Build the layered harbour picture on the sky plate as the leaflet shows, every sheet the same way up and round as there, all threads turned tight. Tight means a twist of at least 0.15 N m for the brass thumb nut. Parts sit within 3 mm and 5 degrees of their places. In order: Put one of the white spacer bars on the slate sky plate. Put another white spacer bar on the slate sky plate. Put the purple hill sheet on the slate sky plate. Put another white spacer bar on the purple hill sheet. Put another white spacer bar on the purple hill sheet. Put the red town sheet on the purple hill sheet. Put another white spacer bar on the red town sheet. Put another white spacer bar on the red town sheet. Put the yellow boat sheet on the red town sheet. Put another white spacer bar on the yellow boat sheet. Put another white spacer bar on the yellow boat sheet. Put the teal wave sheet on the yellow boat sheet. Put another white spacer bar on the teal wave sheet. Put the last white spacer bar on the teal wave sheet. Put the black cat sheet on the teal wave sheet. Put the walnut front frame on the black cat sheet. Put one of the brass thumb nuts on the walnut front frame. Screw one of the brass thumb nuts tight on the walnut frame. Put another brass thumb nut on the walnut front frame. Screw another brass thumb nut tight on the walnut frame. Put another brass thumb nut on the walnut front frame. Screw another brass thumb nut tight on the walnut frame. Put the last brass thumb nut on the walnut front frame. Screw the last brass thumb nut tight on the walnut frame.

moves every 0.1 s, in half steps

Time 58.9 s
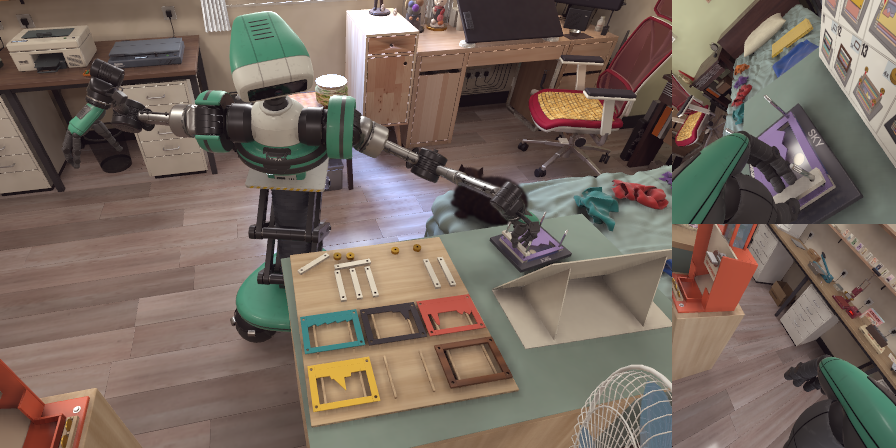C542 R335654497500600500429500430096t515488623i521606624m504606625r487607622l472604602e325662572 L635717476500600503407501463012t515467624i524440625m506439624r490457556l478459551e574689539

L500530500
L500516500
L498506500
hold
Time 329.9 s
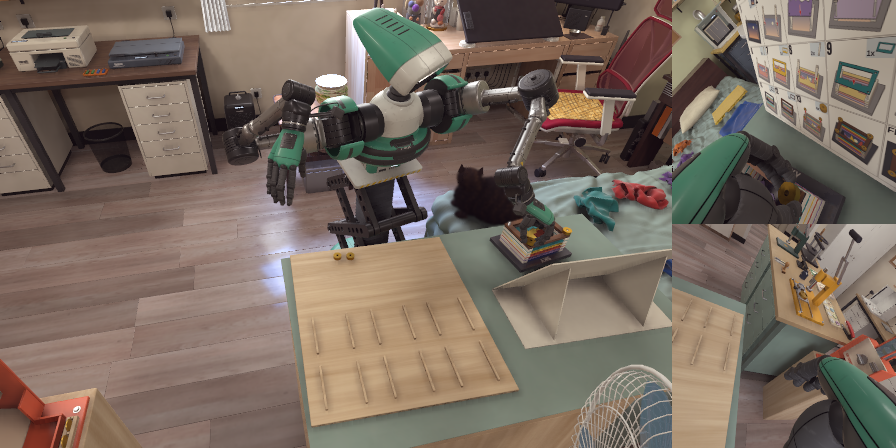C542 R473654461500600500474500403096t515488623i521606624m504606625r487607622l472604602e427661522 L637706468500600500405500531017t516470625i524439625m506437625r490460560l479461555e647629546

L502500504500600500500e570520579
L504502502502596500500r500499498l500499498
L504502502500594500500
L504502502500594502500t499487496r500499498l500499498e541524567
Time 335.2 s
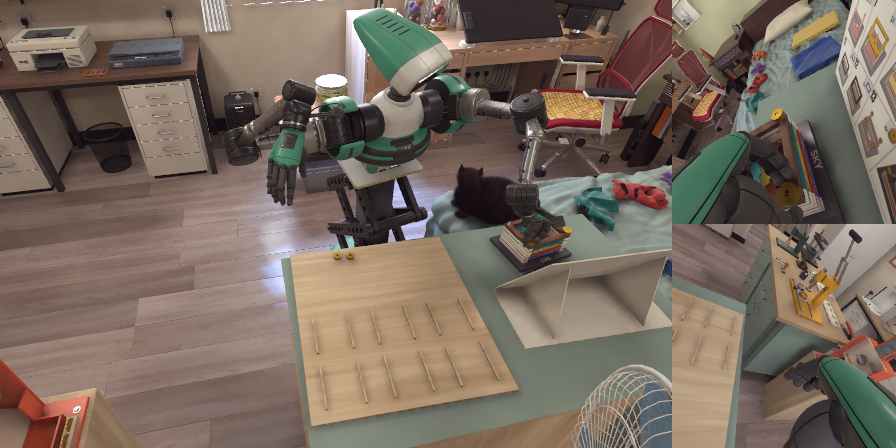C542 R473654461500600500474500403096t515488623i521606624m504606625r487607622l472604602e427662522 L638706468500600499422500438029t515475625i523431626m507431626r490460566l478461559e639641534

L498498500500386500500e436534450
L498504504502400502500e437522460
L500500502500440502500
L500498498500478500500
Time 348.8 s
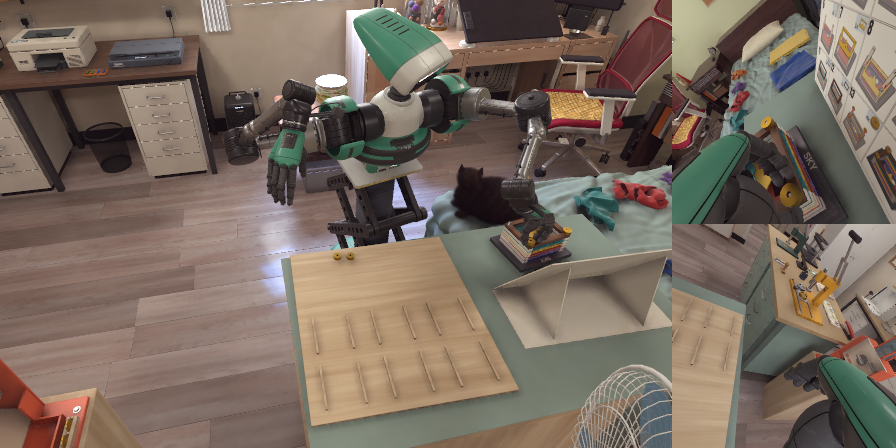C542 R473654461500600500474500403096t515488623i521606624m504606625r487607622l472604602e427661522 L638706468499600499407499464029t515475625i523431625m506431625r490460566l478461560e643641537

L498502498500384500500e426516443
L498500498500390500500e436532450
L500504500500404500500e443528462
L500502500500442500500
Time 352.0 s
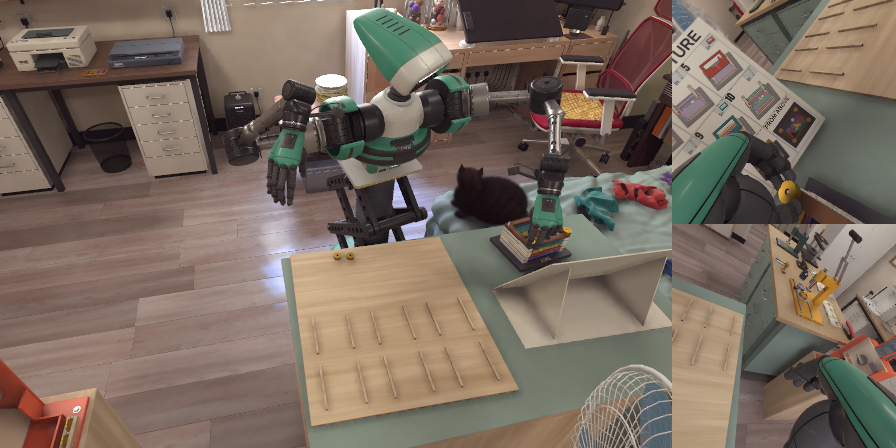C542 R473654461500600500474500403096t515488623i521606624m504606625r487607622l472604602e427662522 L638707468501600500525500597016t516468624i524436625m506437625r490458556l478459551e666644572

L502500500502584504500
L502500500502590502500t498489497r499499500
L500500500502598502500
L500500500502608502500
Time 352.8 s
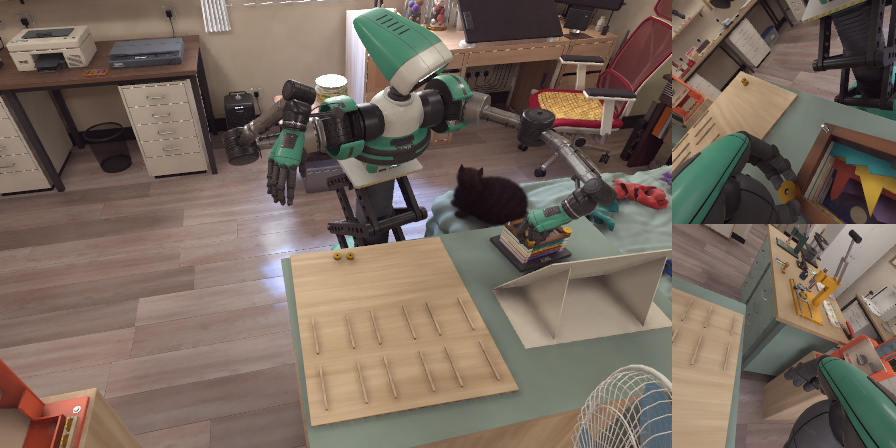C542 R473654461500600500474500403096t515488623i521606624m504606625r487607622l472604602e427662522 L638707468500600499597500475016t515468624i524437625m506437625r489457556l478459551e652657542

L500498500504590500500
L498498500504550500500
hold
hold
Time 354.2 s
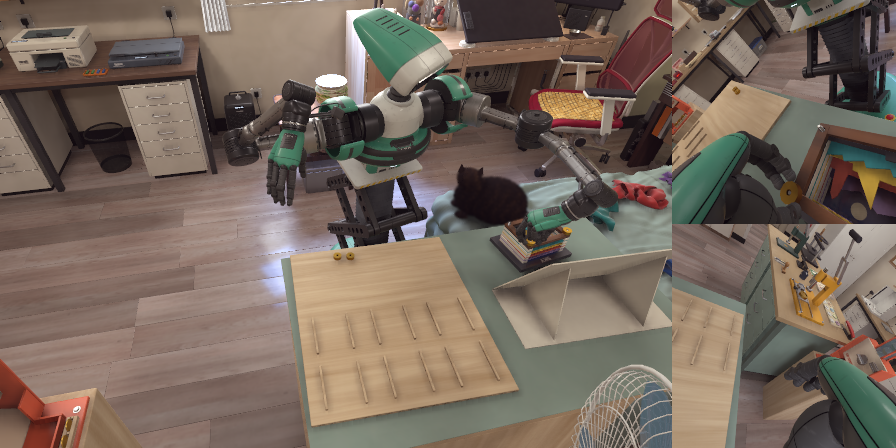C542 R473654461500600500474500403096t515488623i521606624m504606625r487607622l472604602e427662522 L638706468501600501599499485021t515471625i524435626m506435626r489457556l478459551e651656541

L500498504498380500500t500504500i500496500m500496500r500501502l500501502
L498498502498380502500m500497499r501503504l500501503e564480612
L498498502496386502500r500502506l501502506
L498498502496394502500r500501504l501500504e528462576
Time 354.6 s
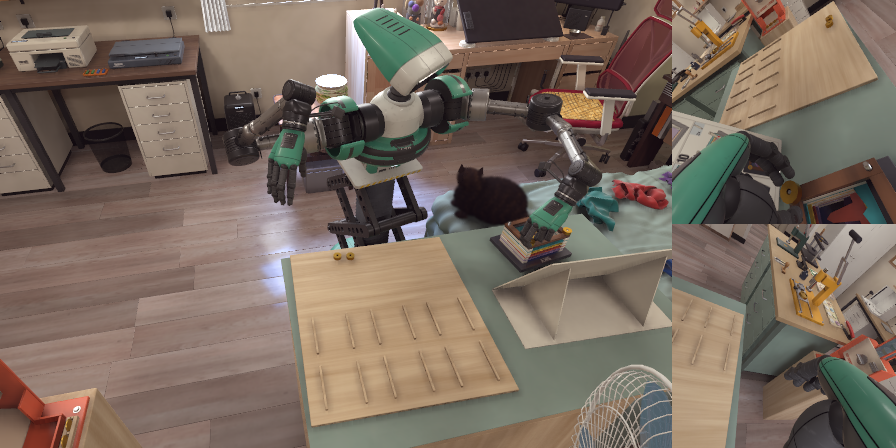C542 R473654461500600500474500403096t515488623i521606624m504606625r487607622l472604602e427662522 L639706468501600501577498563029t514475625i524431626m506431625r490460560l478460554e665653563

L498500500496404502500l501500502
L498500500498412500500r500500502l500500502
L500502502498416500500
L500498500498416498500r500500502
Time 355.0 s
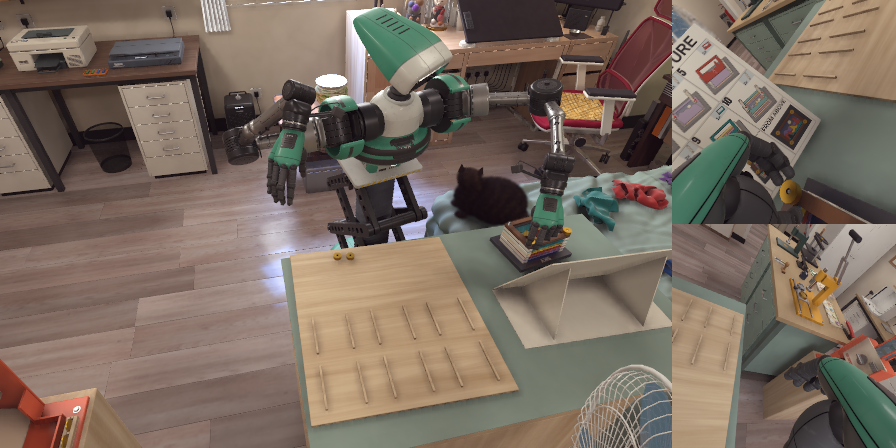C542 R473654461500600500474500403096t515488623i521606624m504606625r487607622l472604602e427662522 L638706469500600501523499597029t514475625i524431626m506431625r490460563l478460557e666645572

L498500500498416500500r500500502l500500502e497492490
Re500502498 L498498498498412500500r500500502e494510476
L500500498500402498500
L500498496500390498500l501500501
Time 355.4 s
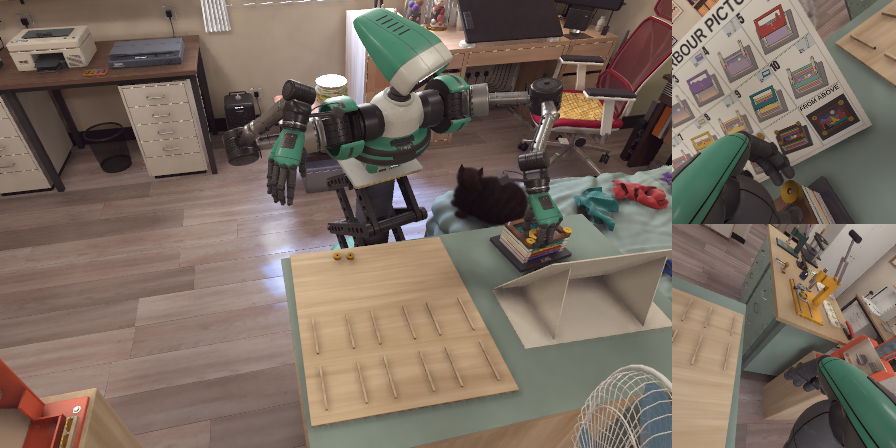C542 R473654461500600500474500403096t515488623i521606624m504606625r487607622l472604602e427662522 L638706469499600500470500595029t514475625i524431626m506431625r490460565l478461559e665644568

L498498498500382498500
L498498498500380498500e445484406
L498498500500380498500e433482403
L498498500502380498500e427490407
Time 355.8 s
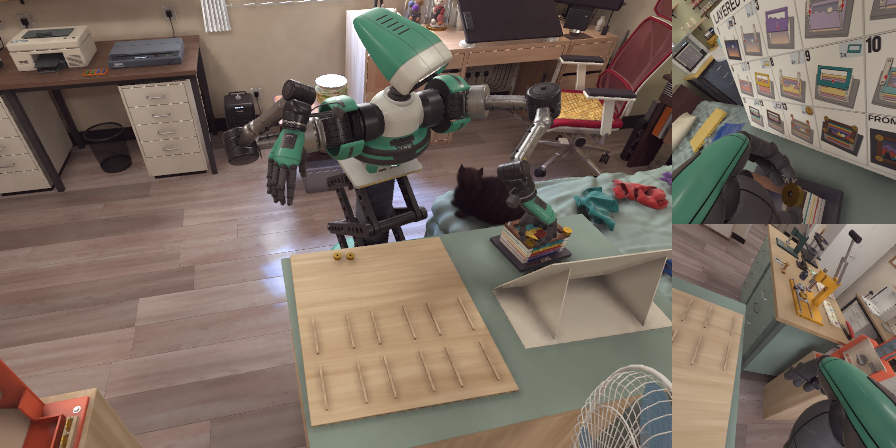C542 R473654461500600500474500403096t515488623i521606624m504606625r487607622l472604602e427662522 L638706468499600499405500532029t514475625i524431626m506431625r490460566l479461560e655641550

L498500500502380500500
L498500498502380500500e422508421
L498502500502380500500e415498428
L498500498500380500500e419508440
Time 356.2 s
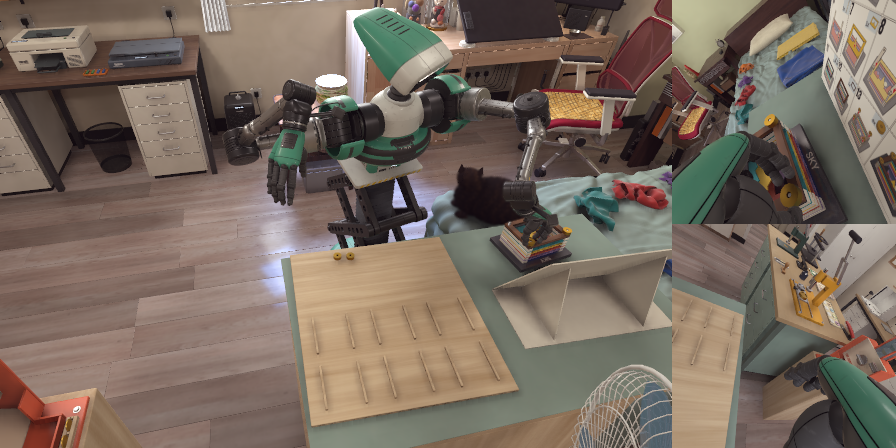C542 R474654461500600500474500403096t515488623i521606624m504606625r487607622l472604602e427661522 L638706468500600500414500448029t514475625i524431626m506431625r490460566l479461560e639641534

L498504500500386500500
L500504500500398500500e441532458
L500504500500436500500
L500498498498474500500
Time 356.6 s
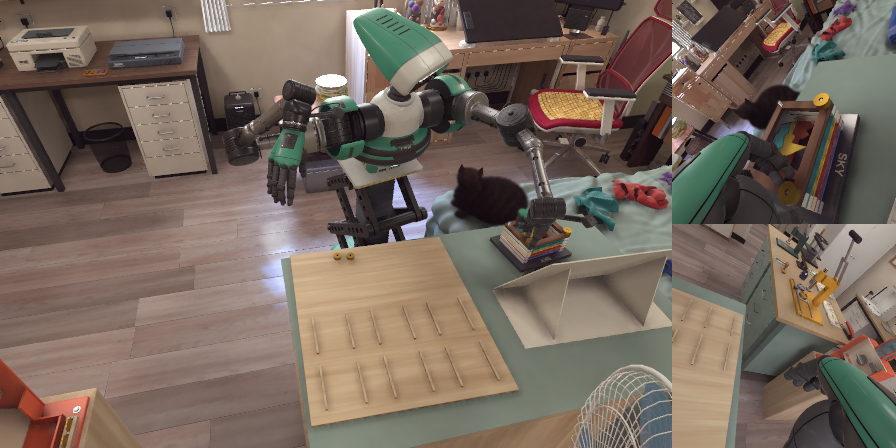C542 R474654461500600500474500403096t515488623i521606624m504606625r487607622l472604602e427662522 L638707468501600500467500405029t514475625i524431626m506431625r490460566l479461560e628646526

L500500502
hold
hold
hold
Lt501494500i500506500m500504501
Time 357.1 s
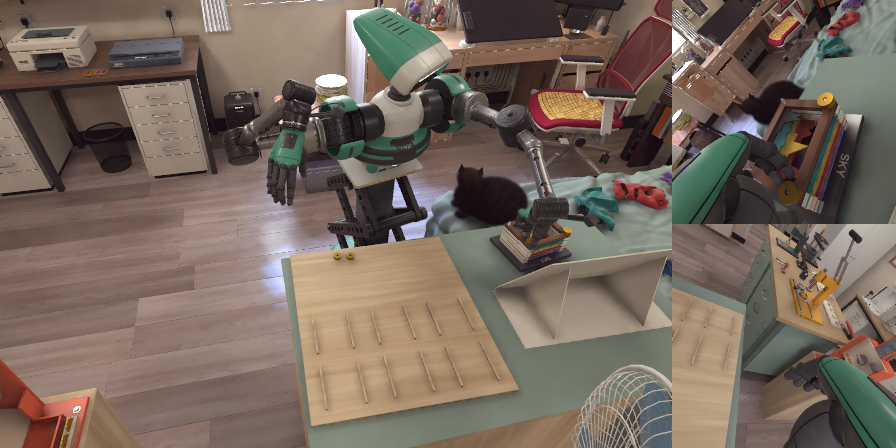C542 R473654461500600500474500403096t515488623i521606624m504606625r487607622l472604602e427662522 L638707468500600500469500405029t514475625i524431626m506431625r490460566l479461560e628647526

Lt501489500i500511500m500510500
Lt500494500i500506500m500511500
L500500500502504500500t500500499m500506500
L500500500502530500500t500495498i499504499m500501499e505478510
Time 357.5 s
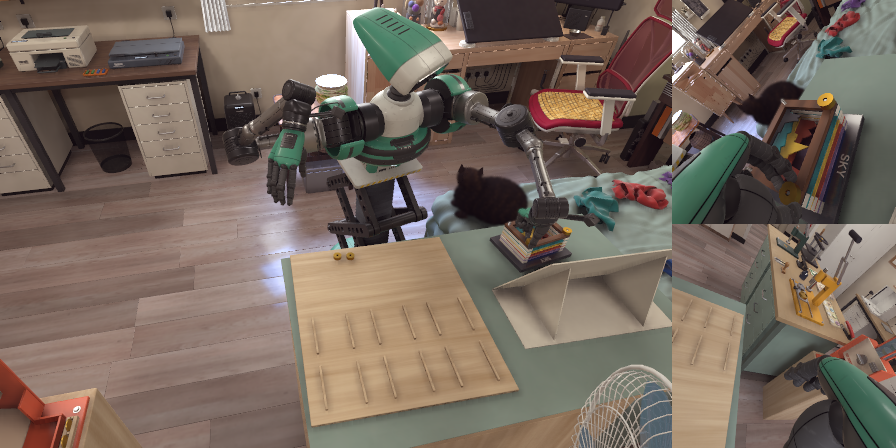C542 R473654461500600500474500403096t515488623i521606624m504606625r487607622l472604602e427662522 L638707468500600500468500405019t515471625i524437626m506437627r490460566l479461560e628647526

L500500500500560500500t501489497i499506498m500502498r500500498l500500498
L500500500500586500500t501484496i498509497m500505497r500500497
Re500500498 L500500502500602500500l501500497e537442541
L502500502500608500500r500500497
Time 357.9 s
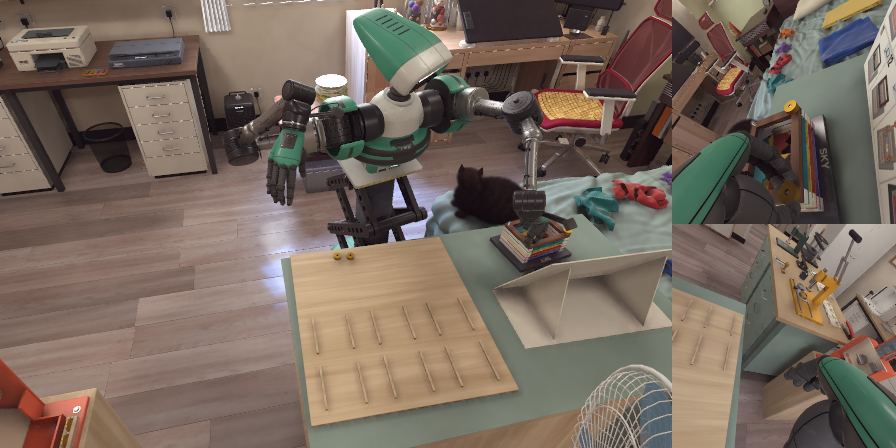C542 R473654461500600500474500403096t515488623i521606624m504606625r487607622l472604602e427662522 L638707468500600500429500429017t515469624i524437626m506437625r490460564l479461558e633637532

L502500504502608500500r500500497l501500498
L502500504502608500500i499508498l500500498
L502500502502606500500m500504498r500500497l500500498e567486569
L504500502500600500500
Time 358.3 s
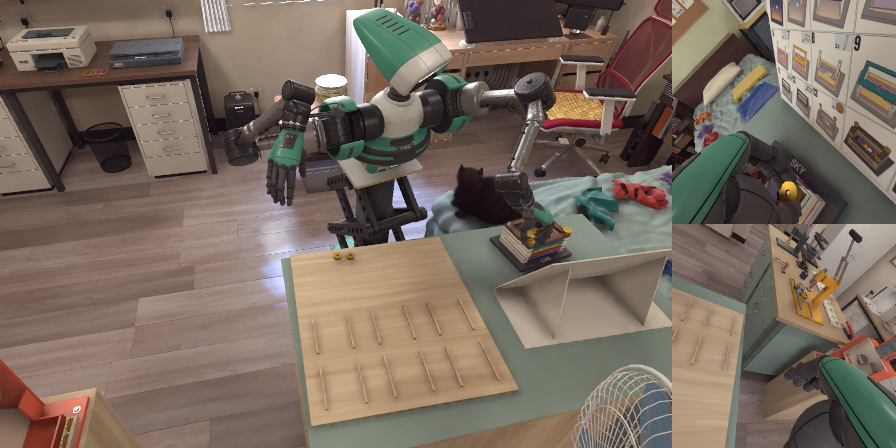C542 R473654461500600500474500403096t515488623i521606624m504606625r487607622l472604602e427662522 L637707468500600501400500510017t515470625i524438626m506438625r490460560l479460555e645630544

L504502502500594500500r500499497l500499498
L502502502500590500500e561522570
L504502502500580500500
L504502502500550500500r500499498l500499498
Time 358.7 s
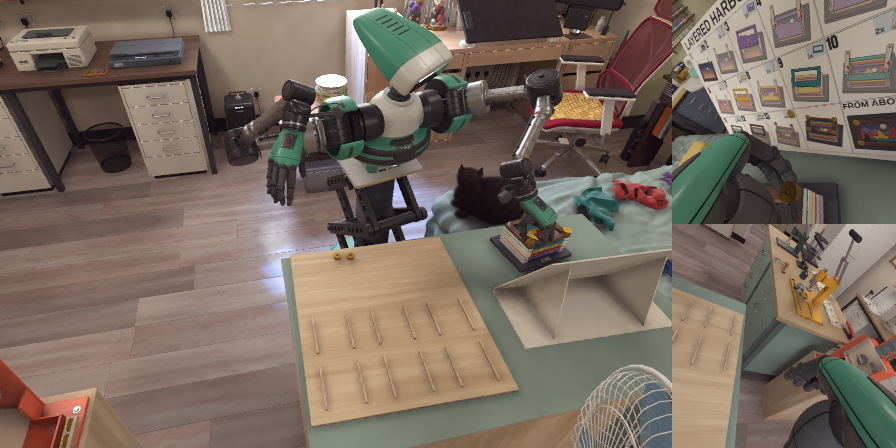C542 R473654461500600500474500403096t515488623i521606624m504606625r487607622l472604602e427662522 L637707468501600500427500568016t516469625i524437626m506438625r490459558l478459553e657633558

hold
hold
L504502500500498502500t499486496r500498499
hold
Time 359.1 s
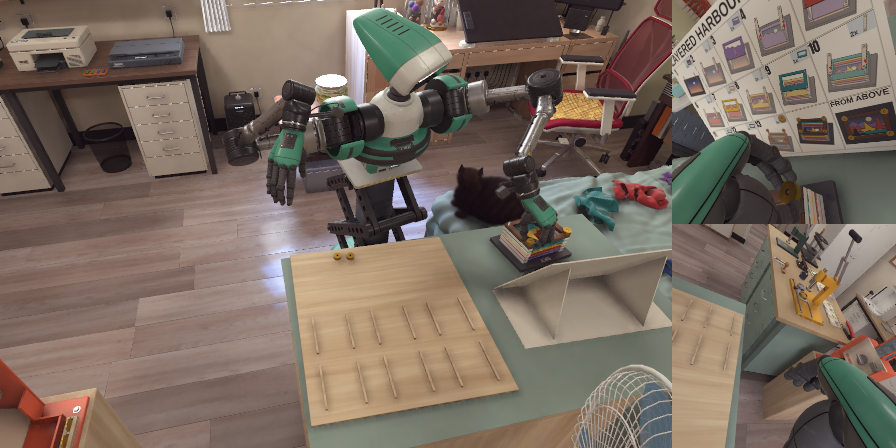C542 R473654461500600500474500403096t515488623i521606624m504606625r487607622l472604602e427662522 L637707468501600500433500574016t516469625i524437626m506438625r490458556l478459551e658634560

hold
L502502502500530500500t499483494i498510496m500505498
L502502502502564500500t500475491i497514495m500509497r499500501
L504502502502584500500t501473490i497516495m500510496r499500500e530522552
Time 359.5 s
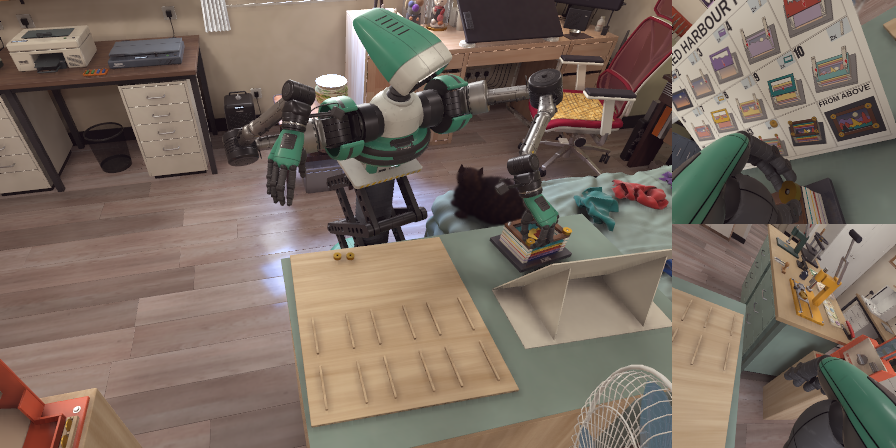C542 R473654461500600500474500403096t515488623i521606624m504606625r487607622l472604602e427662522 L637707468500600500450500587016t516468624i524437626m506438625r490457556l478459551e661636564

L504502502500590502500t500474490i497516495
L502502502500588502500i498517494
L502502500500582502500
L502500500500570500500e508526505
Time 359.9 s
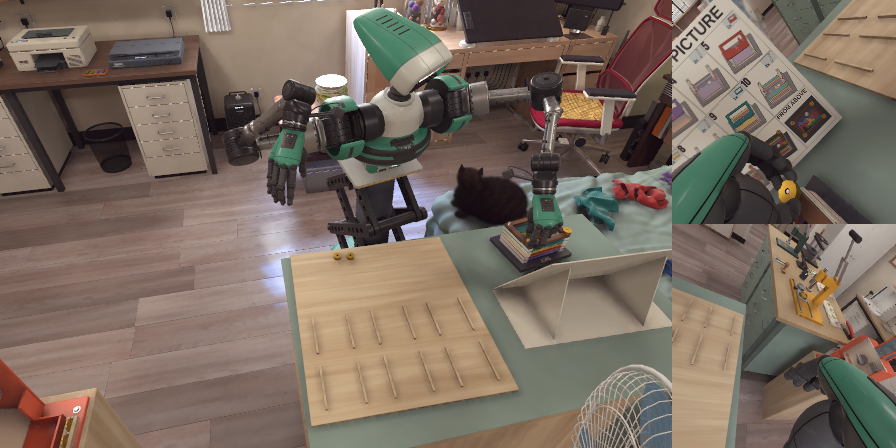C542 R473654461500600500474500403096t515488623i521606624m504606625r487607622l472604602e427662522 L638707468500600500503500600015t516467624i525437626m506438625r490457556l478459551e666642571

L502500500500556502500
L502500500500550502500
L500500500500548502500
L500500500500548500500
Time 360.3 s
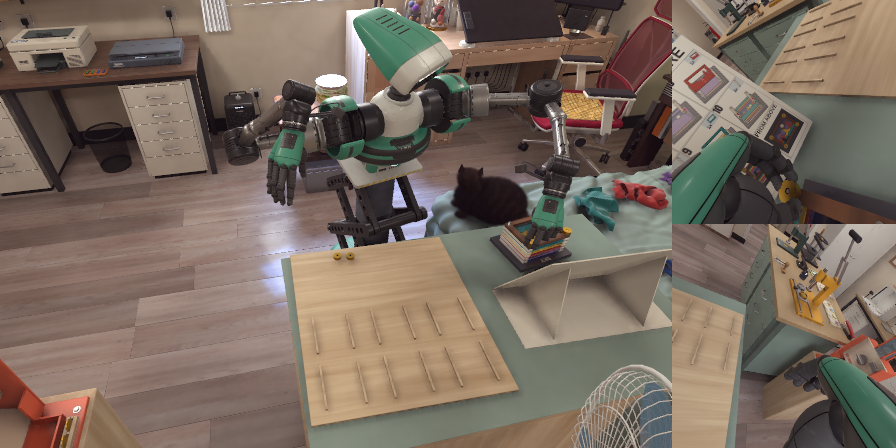C542 R473654461500600500474500403096t515488623i521606624m504606625r487607622l472604602e427662522 L638707468500600500546500589014t517467624i526438626m506438625r490457556l478459551e666647570

L500500500500546500500
L500500500500546500500e494516476
L500500500500548500500
L500500500500548500500
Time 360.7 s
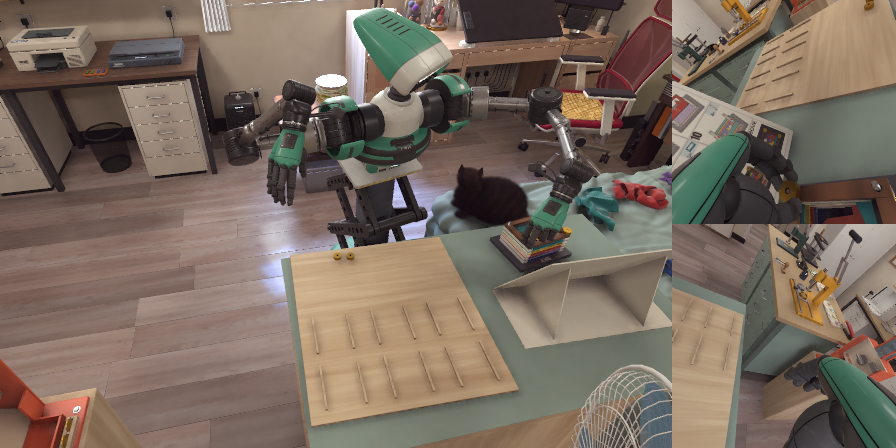C542 R473654461500600500474500403096t515488623i521606624m504606625r487607622l472604602e427662522 L638707468500600500572500569014t518467624i526438626m506438625r490457556l478459551e665651565

L500500500500548500500
L498500500500548500500t497475490e483508459
L498498500502546500500
L498498500502536500500
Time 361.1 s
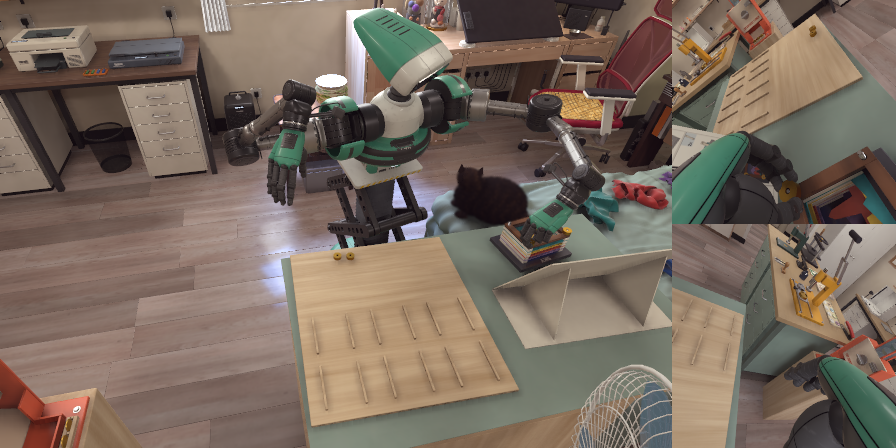C542 R474654461500600500474500403096t515488623i521606624m504606625r487607622l472604602e427662522 L639707468500600500591500542014t518467624i526438626m506439625r490457556l478459551e662653557

L498498502500524500500
L498498502500516500500t495475489
L498498502500516500500
L498498502500516500500
